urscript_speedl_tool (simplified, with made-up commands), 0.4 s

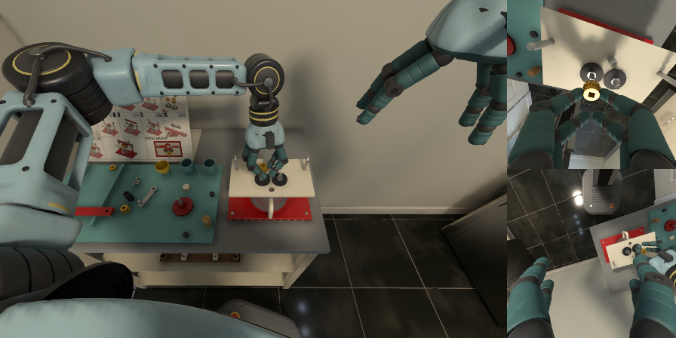R 219 164 221, 0 100 0, -95 0 30, 112, tips 19 -66 131, 19 66 131, -19 66 131, -19 -66 131. L 30 392 312, 6 98 -21, 97 0 26, 18, tips 18 17 130, 19 -17 131, -19 -10 129, -19 10 129. Base. Camera 584, 0 78 63, 100 0 0

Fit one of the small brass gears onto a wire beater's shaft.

right: speedl(in_tool([0.000, 0.000, 0.000, 0.00, 0.00, 0.00]), a=5)
right: rq_move(0)
right: set_thumb([0.000, 0.000, 0.000])
right: set_index([0.000, 0.000, 0.000])
right: set_middle([0.000, 0.000, 0.000])
right: set_ring([0.000, 0.000, 0.000])
left: speedl(in_tool([0.009, 0.002, 0.039, -0.03, 0.06, -0.06]), a=5)
left: rq_move(247)
left: set_thumb([0.000, 0.000, 0.000])
left: set_index([0.000, 0.000, 0.000])
left: set_middle([0.000, 0.000, 0.000])
left: set_ring([0.000, 0.000, 0.000])
set_base([0.000, 0.000, 0.000])
